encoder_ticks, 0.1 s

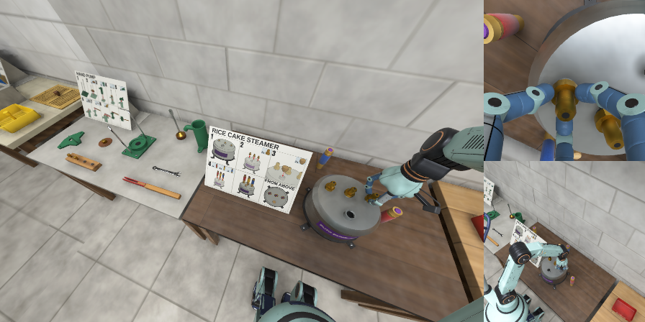R joints 16 13 109 4 48 -116, 412 -118 205, 0 1 -100, -13 99 1, 25, tips 0 -20 147, 18 11 147, -18 10 147. Torso joints 225. Base. Camera 44 235 723, 56 20 -81, 34 -94 0
2230,2200,3287,2096,2600,727,25,0,-20,147,18,11,147,-18,10,147,225,0,0,2048

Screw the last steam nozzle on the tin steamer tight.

2228,2203,3283,2093,2604,412,18,0,-14,147,13,8,147,-13,7,147,225,0,0,2048
